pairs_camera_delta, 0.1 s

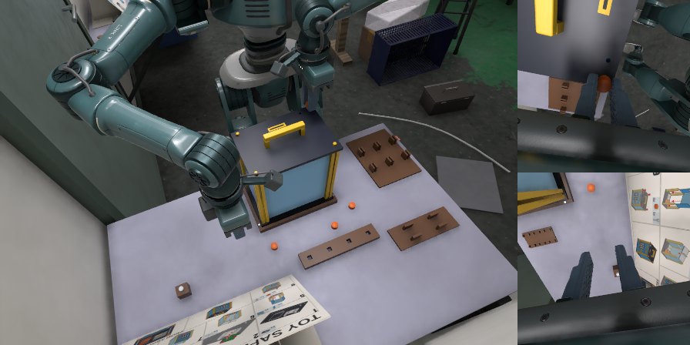R -45 103 603, 10 58 81, 36 74 -57, 30. L 121 -167 726, 9 57 81, -36 -74 56, 17. Base. Camera 768, -10 -58 -81

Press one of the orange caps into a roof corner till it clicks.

R: position x=+0 y=+0 z=+0 | L: position x=+1 y=+4 z=+5 grip=-17 | base forward=+0 left=+0 turn_left=+0.0
